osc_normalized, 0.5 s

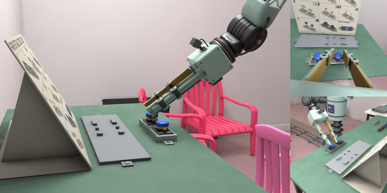R 822 656 69, 14 76 -63, 98 -17 1, 42. Camera -75 957 293, 94 -28 -21, -29 -96 2

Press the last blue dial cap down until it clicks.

[-0.002, 0.008, 0.042, 0.000, 0.000, 0.000, 0.53]
